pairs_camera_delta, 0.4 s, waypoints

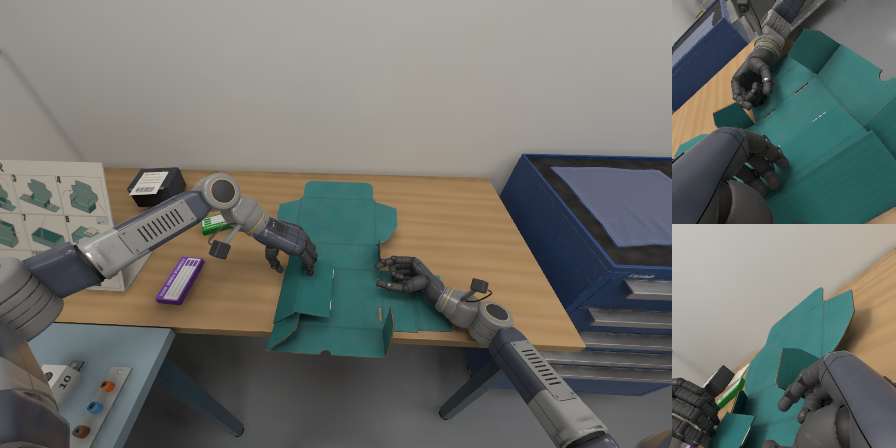R 105 117 644, -100 5 8, 2 -73 68, 17, tips 15 24 124, 15 69 125, 7 43 74, -10 40 66, -21 39 60. L -100 102 637, 2 70 71, -100 -2 4, 47, tips 15 -20 124, 21 -89 126, 4 -74 125, -12 -74 122, -27 -77 109. Base. Camera 587, 0 -71 -70

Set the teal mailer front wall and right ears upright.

R: position x=-1 y=+0 z=+1 rotation rx=-0.1 ry=-0.6 rz=+0.4 grip=-1 thumb thumb_x=+0 thumb_y=+0 thumb_z=+0 index index_x=+0 index_y=-1 index_z=+0 middle middle_x=+0 middle_y=+0 middle_z=+0 little little_x=+0 little_y=+0 little_z=-1 | L: position x=-2 y=+2 z=+2 rotation rx=-0.1 ry=-1.0 rz=+0.2 grip=+5 thumb thumb_x=+0 thumb_y=+11 thumb_z=+0 index index_x=+0 index_y=+4 index_z=+0 middle middle_x=+0 middle_y=-8 middle_z=+1 ring ring_x=+0 ring_y=-11 ring_z=+0 little little_x=+0 little_y=-10 little_z=+0 | base forward=+0 left=+0 turn_left=+0.1
